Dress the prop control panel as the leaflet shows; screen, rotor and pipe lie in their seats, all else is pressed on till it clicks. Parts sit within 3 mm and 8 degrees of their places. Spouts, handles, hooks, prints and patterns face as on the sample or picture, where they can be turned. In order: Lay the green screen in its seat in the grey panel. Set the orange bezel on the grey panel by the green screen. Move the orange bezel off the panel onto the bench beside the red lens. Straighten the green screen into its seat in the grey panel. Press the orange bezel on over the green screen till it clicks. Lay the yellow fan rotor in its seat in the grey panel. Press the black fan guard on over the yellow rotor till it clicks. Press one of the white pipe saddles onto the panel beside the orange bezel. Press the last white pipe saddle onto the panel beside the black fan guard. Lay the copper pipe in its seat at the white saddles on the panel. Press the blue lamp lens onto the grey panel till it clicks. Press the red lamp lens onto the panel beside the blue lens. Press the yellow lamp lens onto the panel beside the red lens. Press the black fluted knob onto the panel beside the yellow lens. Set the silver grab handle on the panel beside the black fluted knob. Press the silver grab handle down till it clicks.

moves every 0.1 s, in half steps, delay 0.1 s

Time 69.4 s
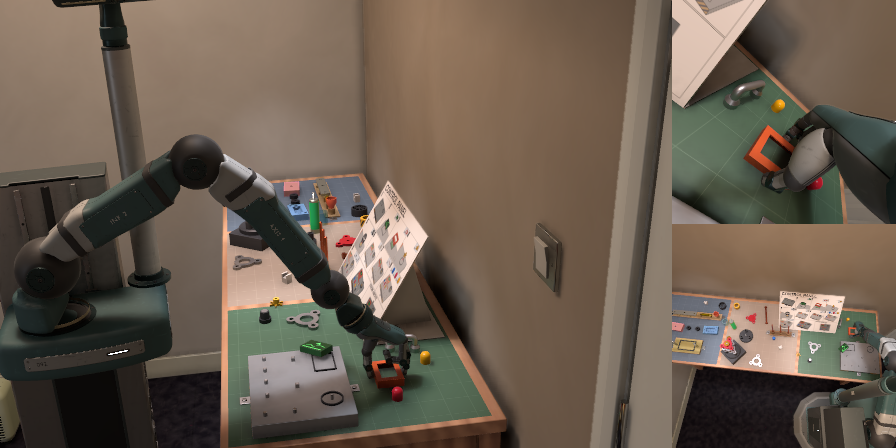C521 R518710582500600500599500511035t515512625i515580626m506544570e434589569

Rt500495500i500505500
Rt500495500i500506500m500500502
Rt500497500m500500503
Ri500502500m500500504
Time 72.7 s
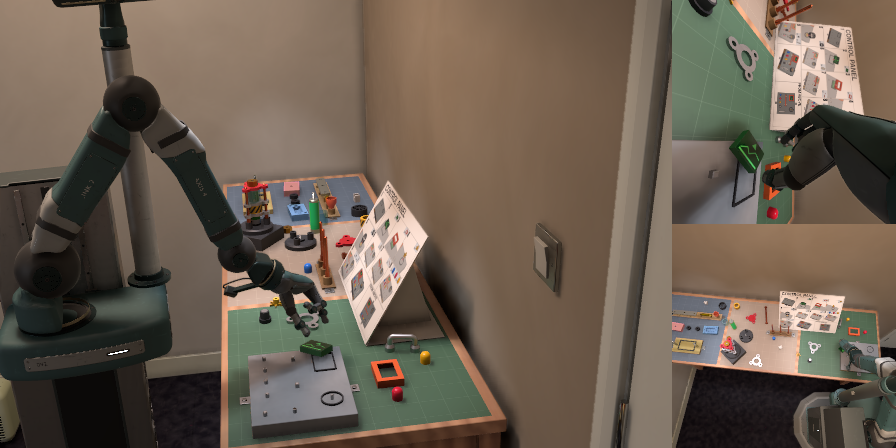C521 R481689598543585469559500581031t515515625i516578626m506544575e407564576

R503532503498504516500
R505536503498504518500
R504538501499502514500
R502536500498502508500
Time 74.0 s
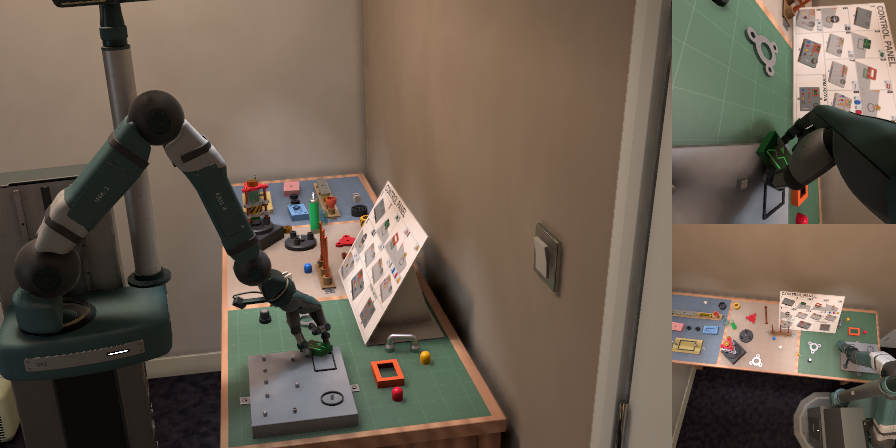C521 R481703598530589466561510579030t515516625i516577626m506544575e416571579

Rt500505500i500494500
Ri500493500
Rt500502499i500496499
Rt500506499i500491498m500500498
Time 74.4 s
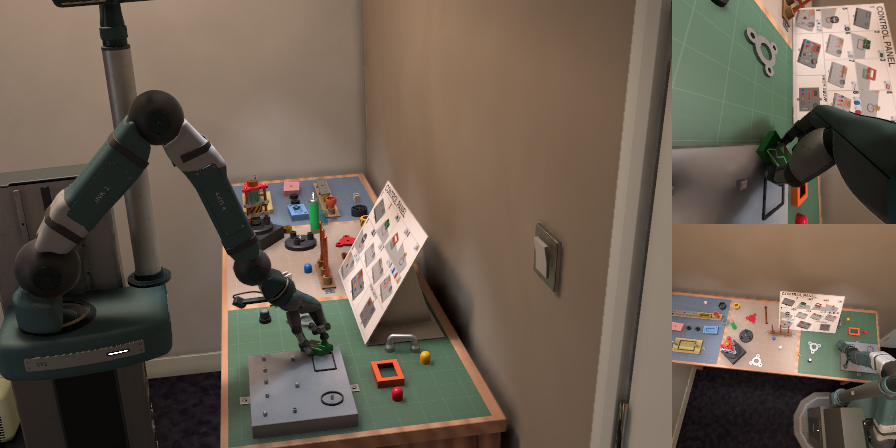C521 R481703598530589466560510579023t515520625i515572626m506544575e416571579

Rt500512498i501487497m500500497
Rt501514497i502486496
Rt501514497i502485496m500500497
Rt501514497m500500497
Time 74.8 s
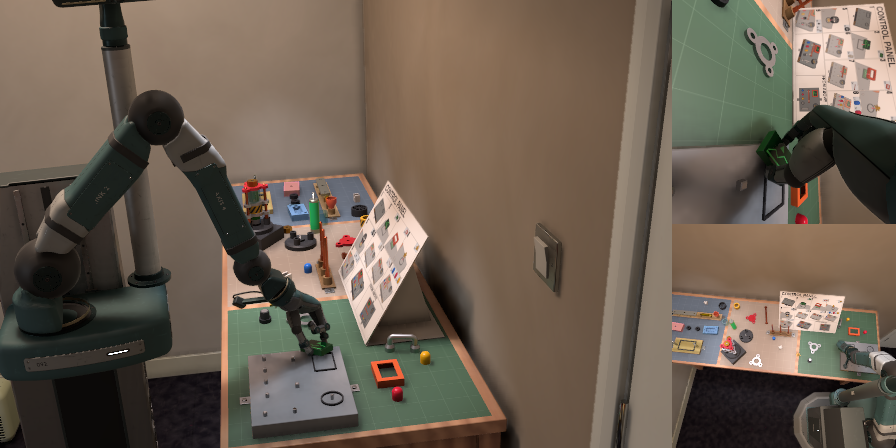C521 R481703598530589466560510579021t515522624i515571625m506544572e416571579

Rm500500497
Rm500500497
R500496498t501515497i502483497m500500497
R500476498t501516496i502482496m500500497
R501450496m500500497
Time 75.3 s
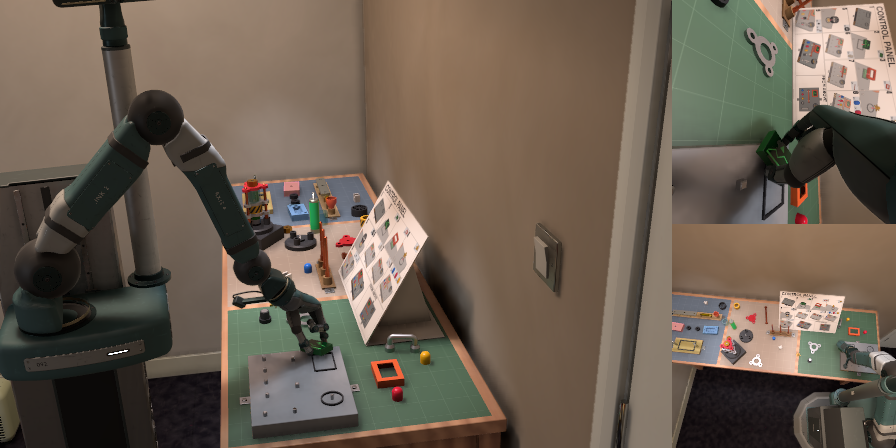C521 R481702598530589466560510579021t515522624i515571626m506544567e415571579

R510424486502506500500t501517496m500500497
R521414472504512499500
R538434448508522500500
R552462424511530499500m500501499
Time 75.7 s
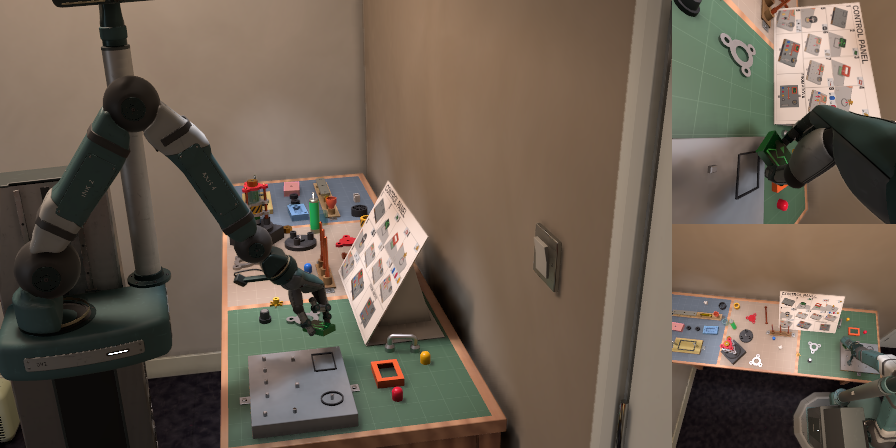C521 R484687595528590466565508576021t515522624i515571626m506544564e407564575

R557482411511536499500
R555490404511536497500
R549492401511536497500
R545494402511534497500
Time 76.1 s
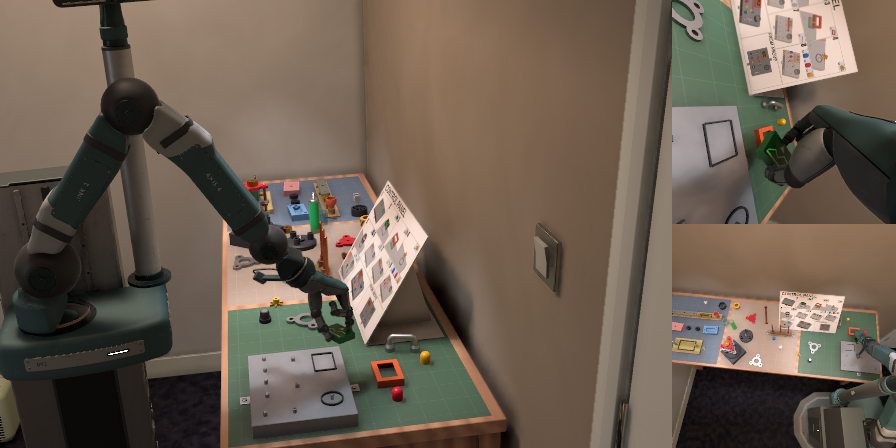C521 R495683577521592468582502558021t515522624i515571626m506545563e408563568

R535496416509528496500
R525496434507520496500
R512496462503512497500
hold
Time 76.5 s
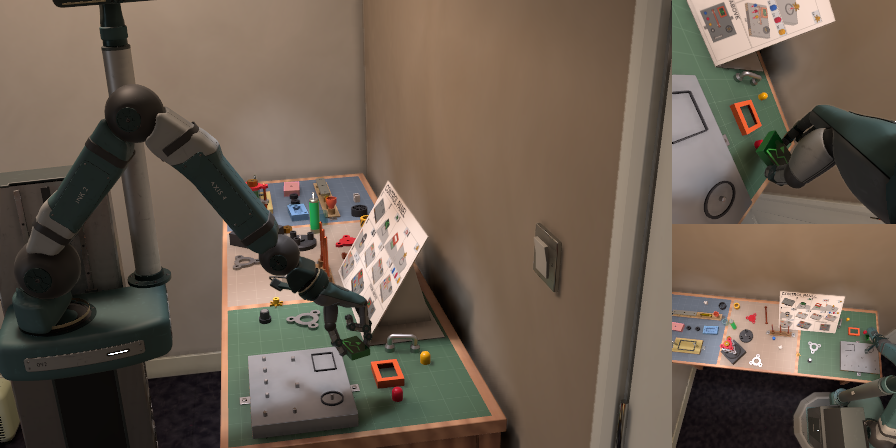C521 R501683562517594470591497542021t515522624i515571626m506545563e411565562

R499500496
hold
hold
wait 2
B496500502
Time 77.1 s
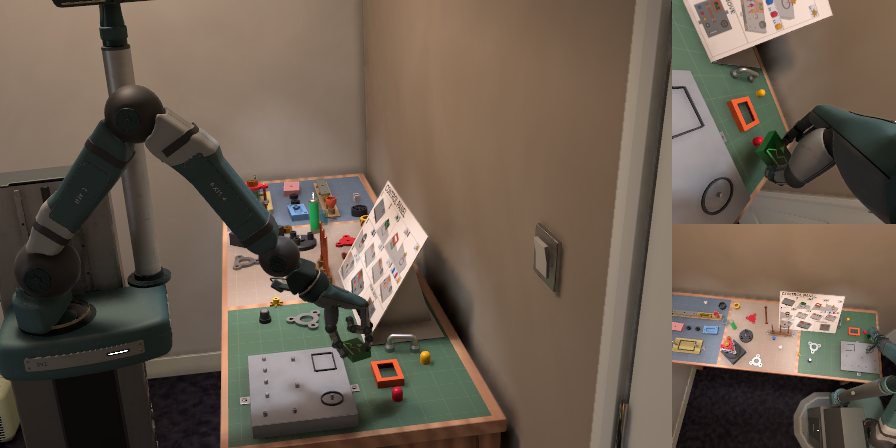C521 R501683561517594470591496541021t515522624i515571626m506545563e411565561

B485500508
B469500516
B454499523
R499498506 B445499528
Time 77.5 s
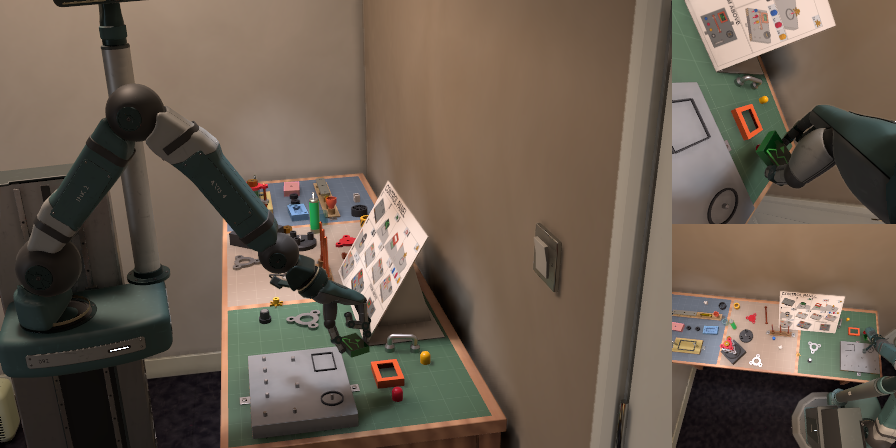C521 R500683569518594471590496543021t515522624i515571626m506545563e410565568

B443499529
B448499526
B458499522
B473500514
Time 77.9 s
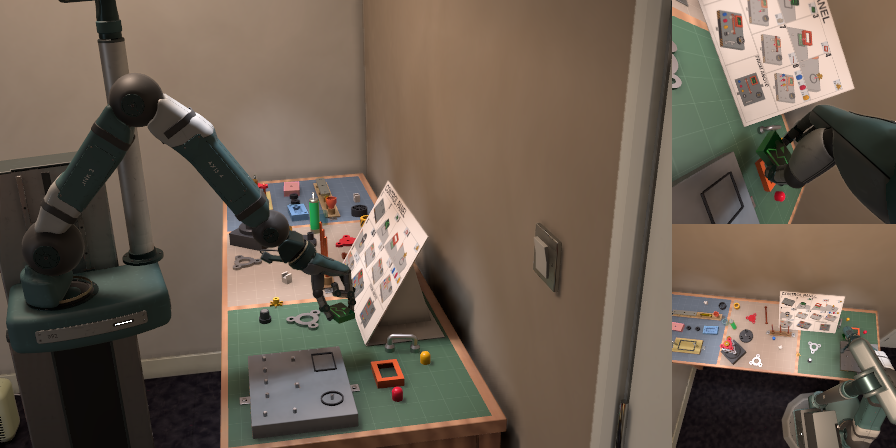C521 R493683603520594472587496550021t515522624i515571626m506545563e404565594

R501500494 B487500503
B488500488
B475501471
B457502454
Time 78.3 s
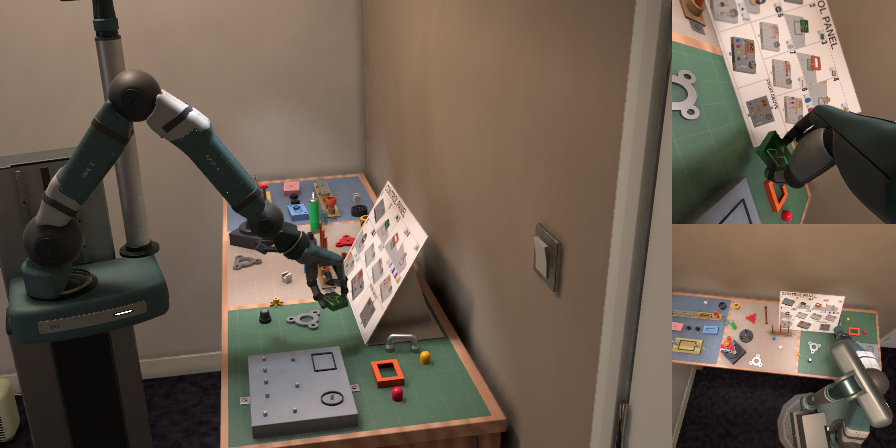C521 R491683612520594472586496551021t515522624i515571626m506545563e401565602

R496498507 B446502445
B443503441
B446503442
B455502452
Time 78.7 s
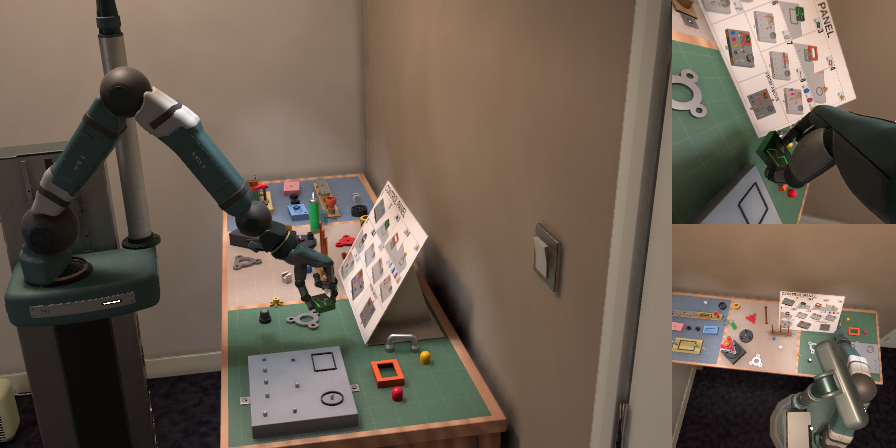C521 R483683610516594469592496538021t515522624i515571626m506545563e393565613

B469501470
B486500486
R500500498
hold
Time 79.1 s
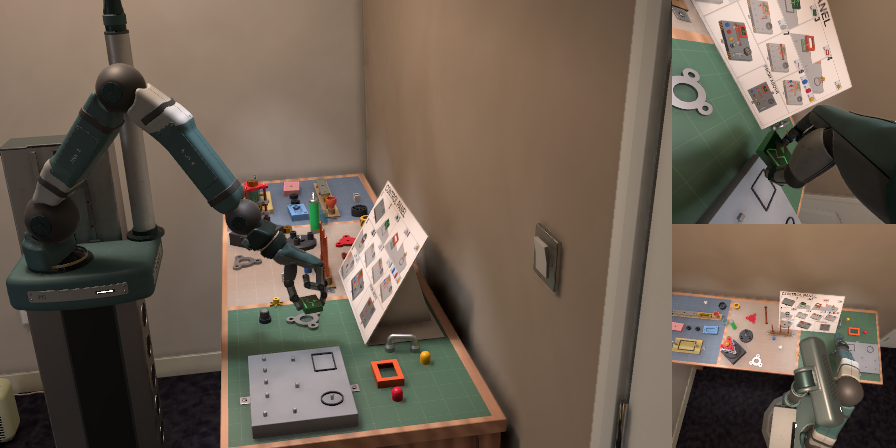C521 R478683610513594468596497529021t515522624i515571626m506545563e389565622

hold
hold
hold
hold
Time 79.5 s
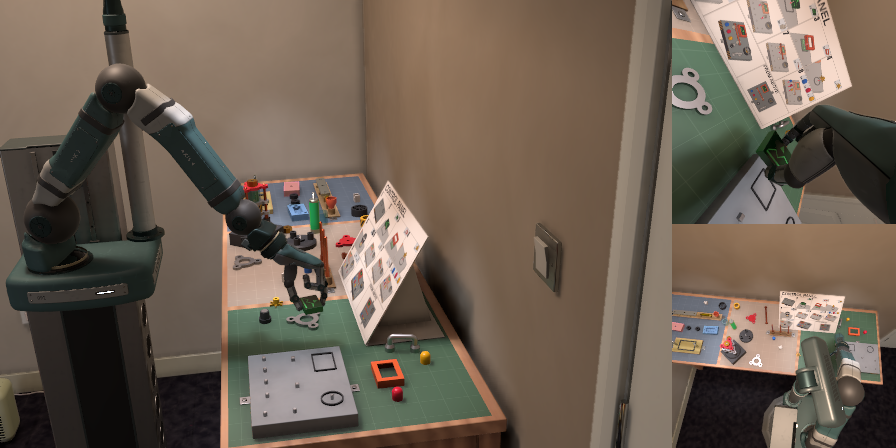C521 R478683610513594468596496529021t515522624i515571626m506545563e389565621

R506502483500504500500
R513506464500508500500
R521510439500512500500
R525512426500514500500
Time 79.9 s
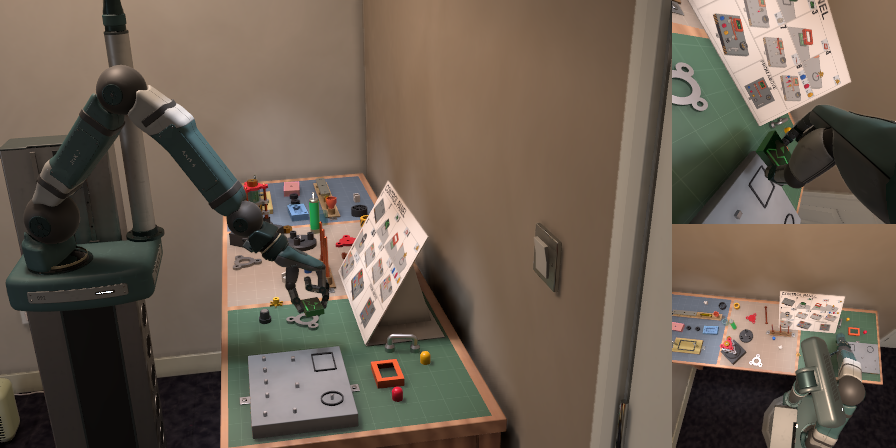C521 R480683606512594468596496526021t515522624i515571626m506545563e390566620

R524518421500514500500
R520526427500514500500
R510534451
R504534476500504500500t500516496
